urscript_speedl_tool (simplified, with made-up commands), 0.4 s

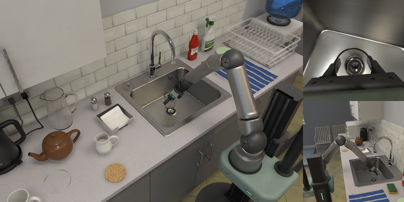R 116 1146 1247, -43 87 26, 52 0 85, 79. Base. Camera 1983, 0 68 73, 100 -1 0

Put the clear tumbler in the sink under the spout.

speedl(in_tool([-0.040, 0.013, 0.079, 0.00, 0.00, 0.00]), a=5)
rq_move(96)
set_base([0.000, 0.000, 0.000])
